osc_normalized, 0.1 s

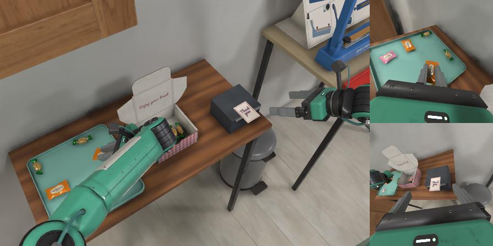R 508 -280 979, 78 34 -53, 22 -93 -28, 110. L 714 192 869, 53 60 -60, 75 -67 -1, 19. Base. Camera 206 261 1651, 48 -33 -81, -56 -83 0

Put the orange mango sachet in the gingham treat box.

[0.000, 0.000, 0.000, 0.000, 0.000, 0.000, -1.00, 0.000, 0.000, 0.000, 0.000, 0.000, 0.000, 0.66, 0.000, 0.000, 0.000]
